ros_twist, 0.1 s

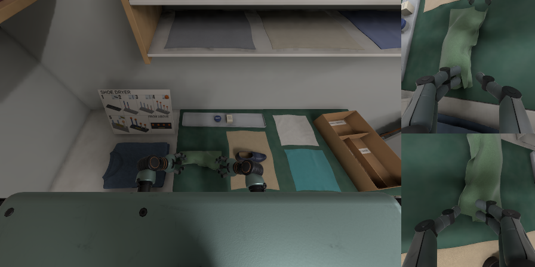R 335 -103 50, 28 49 -82, 95 0 33, 26, tips 0 -22 146, 12 21 147, -12 21 146. L 349 99 70, 28 -50 -82, -95 -1 -32, 27, tips 0 22 146, 12 -21 147, -12 -21 147. Base. Head 0 60. Camera 118 0 813, 50 0 -87, 0 -100 0

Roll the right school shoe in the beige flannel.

right_twist: {linear: {x: -0.001, y: -0.047, z: 0.074}, angular: {x: -0.17, y: 0.22, z: 0.00}}
right_gripper: {position: 0.026}
right_thumb: {thumb_x: 0.000, thumb_y: 0.000, thumb_z: 0.000}
right_index: {index_x: 0.000, index_y: 0.000, index_z: 0.000}
right_middle: {middle_x: 0.000, middle_y: 0.000, middle_z: 0.000}
left_twist: {linear: {x: -0.010, y: 0.047, z: 0.053}, angular: {x: 0.18, y: 0.22, z: 0.05}}
left_gripper: {position: 0.027}
left_thumb: {thumb_x: 0.000, thumb_y: 0.000, thumb_z: 0.000}
left_index: {index_x: 0.000, index_y: 0.000, index_z: 0.000}
left_middle: {middle_x: 0.000, middle_y: 0.000, middle_z: 0.000}
cmd_vel: {linear: {x: 0.000, y: 0.000}, angular: {z: 0.00}}
head: {pan: 0.00, tilt: 0.00}
